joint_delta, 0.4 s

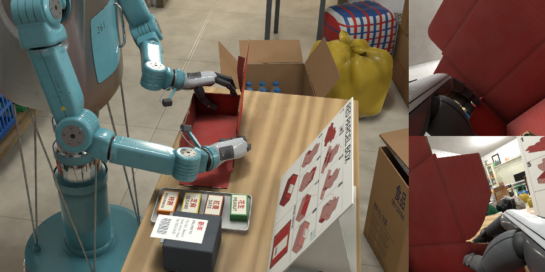R joints 19 12 -8 70 96 -50 -25, 517 -102 47, -1 92 -40, 98 9 18, 0, tips 19 40 123, 21 52 125, 4 49 124. L joints 24 16 -72 102 127 93 -94, 444 91 60, 57 24 -79, -75 -24 -61, 56, tips 15 -13 125, 21 -87 125, 4 -82 125. Torso joints 328. Base. Camera 711 -1530 1020, -16 82 -55, 98 19 0

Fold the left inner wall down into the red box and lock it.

R500499498490496499495500t502534480i498473485m501488493 L495500504487518493505485t500500500i499527496m500502500 T499 B500500500
